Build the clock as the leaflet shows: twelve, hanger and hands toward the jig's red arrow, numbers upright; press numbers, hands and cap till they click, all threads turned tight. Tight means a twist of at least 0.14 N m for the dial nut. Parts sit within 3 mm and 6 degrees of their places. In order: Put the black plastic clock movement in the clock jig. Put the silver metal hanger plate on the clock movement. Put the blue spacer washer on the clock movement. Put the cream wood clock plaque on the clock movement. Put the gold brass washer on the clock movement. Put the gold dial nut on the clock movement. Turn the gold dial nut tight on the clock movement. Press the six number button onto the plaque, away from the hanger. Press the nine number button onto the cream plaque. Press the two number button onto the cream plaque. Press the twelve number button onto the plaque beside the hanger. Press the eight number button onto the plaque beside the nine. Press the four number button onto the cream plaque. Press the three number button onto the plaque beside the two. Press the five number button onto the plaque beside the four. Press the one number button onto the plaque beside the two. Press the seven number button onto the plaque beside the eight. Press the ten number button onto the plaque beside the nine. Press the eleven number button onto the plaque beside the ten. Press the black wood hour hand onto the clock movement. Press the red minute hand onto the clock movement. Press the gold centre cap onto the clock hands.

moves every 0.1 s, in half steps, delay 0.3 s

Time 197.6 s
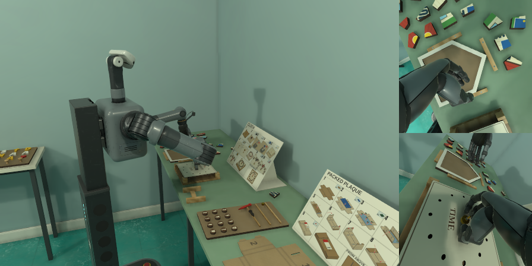C519 R486703671494600499508502600013t517526608i526567609m506544574r487540567e497634560 L475686740542571443529430435029t517476624i526431625m506430625r485430621e383643705

R500500498500536500500t501502498i500498498m500500497r500500497e485528492
R500500498500560500500t501506498i500495497
R501500496500580500500i500495498m500500497r500500497
R497500496500590500500m500500497r500500497
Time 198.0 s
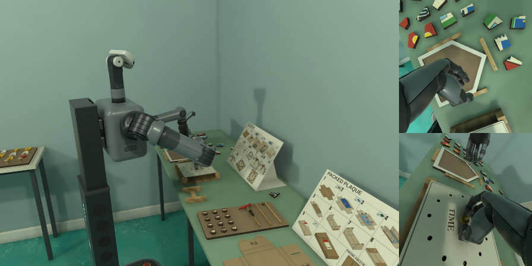C519 R486703671495600500518501598010t517527607i525563608m506544574r487540567e495637559 L475686740542571443529430435029t517476624i526431625m506430625r485430621e383643705

R497500496500596500500t501505499m500500497r500500497e443554538
R498500498500596500500m500500497r500500497
R498502498500596498500i500495499m500500497r500500497
R498502498500594498500t502505498m500500497e437524569
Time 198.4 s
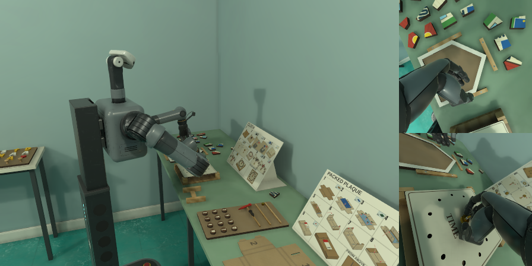C519 R486703670495600503570502571007t517529607i525562608m506544570r487540562e484650562 L475686740542571443529430435029t517476624i526431625m506430625r485430621e383643705

R496502499498586500500m500500497r500501497
R496502499498572500500
R496502499498556500500m500501498
R498502498498532498500t502506499i499495498m500501498r500501499
